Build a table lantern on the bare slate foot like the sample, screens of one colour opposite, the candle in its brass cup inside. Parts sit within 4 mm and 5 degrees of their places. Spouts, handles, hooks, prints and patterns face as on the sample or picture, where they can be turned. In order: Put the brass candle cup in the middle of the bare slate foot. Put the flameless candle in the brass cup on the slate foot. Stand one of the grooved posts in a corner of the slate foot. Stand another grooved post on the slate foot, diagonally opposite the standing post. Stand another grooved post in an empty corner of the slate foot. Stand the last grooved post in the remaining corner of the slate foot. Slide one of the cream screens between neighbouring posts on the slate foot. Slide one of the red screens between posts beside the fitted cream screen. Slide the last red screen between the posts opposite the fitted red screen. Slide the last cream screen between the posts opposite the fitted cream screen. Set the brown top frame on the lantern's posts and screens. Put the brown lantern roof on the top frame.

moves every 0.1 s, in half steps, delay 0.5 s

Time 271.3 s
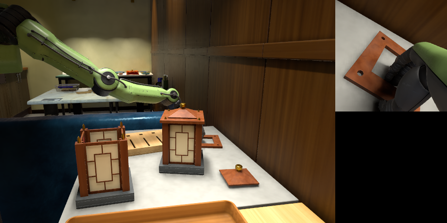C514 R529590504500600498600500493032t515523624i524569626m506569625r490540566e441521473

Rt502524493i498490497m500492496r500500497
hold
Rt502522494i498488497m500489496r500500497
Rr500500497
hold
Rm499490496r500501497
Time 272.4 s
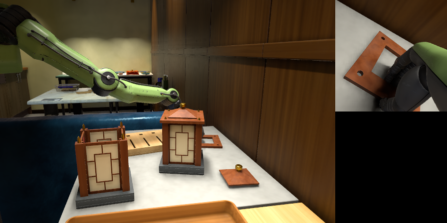C514 R529590504500600498600500493026t515525624i523565626m507566625r490540560e441521473

R498460500r500501499e498464498
R498450500e498462494
R498446498e499462492
R500446498e498458496
R500450500e500456498
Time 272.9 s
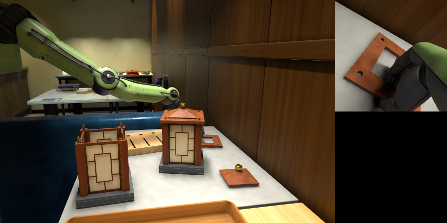C514 R529587504500600498600500493026t515525624i523566626m506566625r490542557e441517474

R500454500e500456500
R498456500e500456500
R498454500e498458498
R498452500e500458498
R500454498e500456498
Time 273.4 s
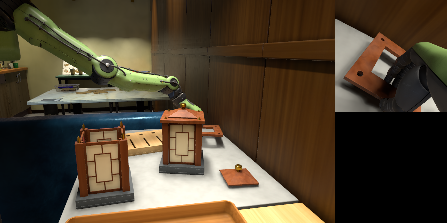C514 R529574504500600498600500493026t515525624i523566626m506566625r490543556e441506473

R500452498e500456498
R500454500e500456500
R500454500e500456500
R498452500e500458498
R498452500e498458498
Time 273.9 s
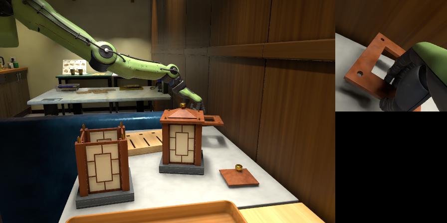C514 R529562504500600498600500493026t515525624i523566626m506566625r490543556e441494473

R498454498e500456498
R500458498e500454500
R500464500e502454504
R500474502e500464504
R500484502e500482502
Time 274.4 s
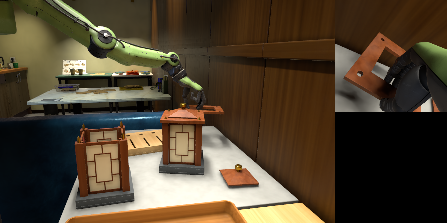C514 R529549504500600498600500493026t515525624i523566626m506566625r490543556e441481473

hold
R500498500
hold
hold
hold
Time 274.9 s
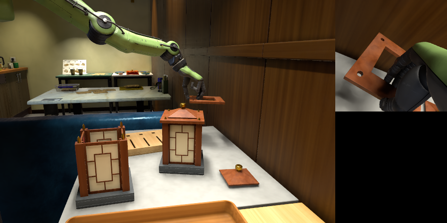C514 R529540504500600498600500493026t515525624i523566626m506566625r490543556e441471474

R494498498498500498500
R486498495
R478500495498500498500
R470498494498500496500
R461498491498498494500
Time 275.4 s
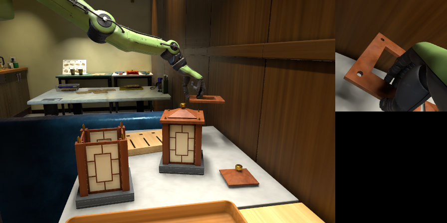C514 R529540504500600498600500493026t515525624i523566626m506566625r490543556e441471474

R453498487499494492500
R449498484501490488500
R445496482503484484500
R441494482505478482500
R439492484507474482500
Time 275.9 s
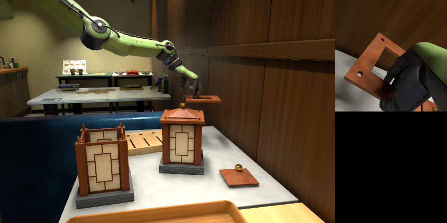C514 R523540502503600496600497494026t515525624i523566626m506566625r490543556e436480464

R439490486509472483500
R437490486511470487500
R433490481509468489500
R433488479509468493500
R431486477506466496500
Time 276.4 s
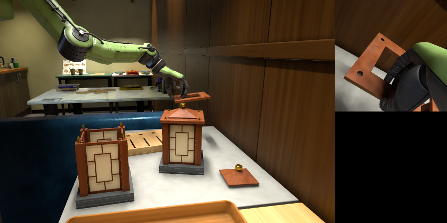C514 R508539497518598501598482509026t515525624i523566626m506566625r490543556e426487440

R432486475504466500500
R430484475500466504500
R429484477496466506500
R429484479491466509500
R429486481489468511500
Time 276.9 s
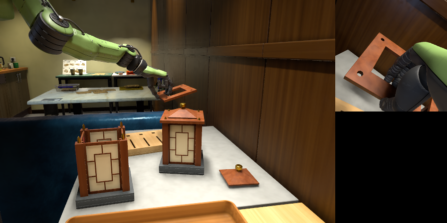C514 R492535492524596515589472535026t515525624i523566626m506566625r490543556e422477414

R431486485485472513500
R435488488483476513500
R445492490483480511500
R454494493485484509500t501522494i499488496
R466496494490488505500
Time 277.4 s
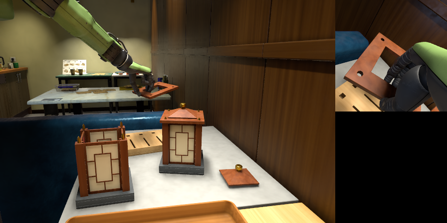C514 R472531487513598516575480563026t515525624i523566626m506566625r490543556e430453402

R478498496494494504500
R490500497496498504500
R498500500498498502500
hold
hold
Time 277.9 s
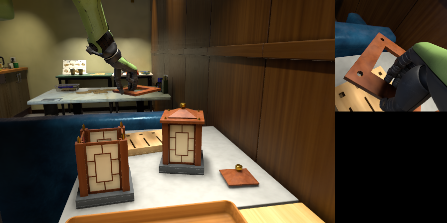C514 R458530484502600504565496576026t514525624i524565626m506566625r490543556e441435407

hold
B500500493
B500500482
B500500468
R500500498 B500500456
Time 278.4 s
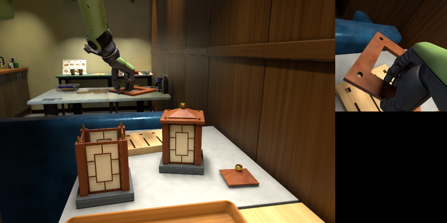C514 R457530484500600502563498577026t514525624i524565626m506566625r490543556e443432409

R498500496 B500500444
B500500436
Rt503522494i499489497 B500500430
R500500500500502498500 B500500425
B500500422
B500500423
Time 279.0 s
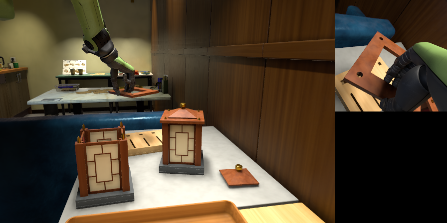C514 R458530471501600502571498570026t514525624i524565625m506566625r490543556e435432395

R500498502500500500500 B500500426
B500500431
B500500439
B500500447
Rt504522493 B500500458
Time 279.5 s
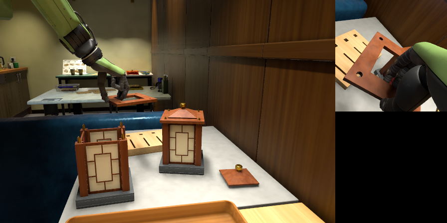C514 R454530435502600501588498548026t515525624i525565626m506566625r490543556e411433368

B500500470
B500500484
R502498504500498500500
hold
hold
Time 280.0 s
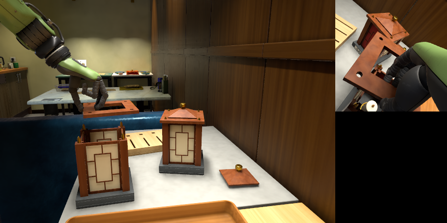C514 R444530407502600501596498526026t515525624i525565626m506566625r490543556e388433353

hold
hold
hold
R500508500e500508500
R500524502e500524500
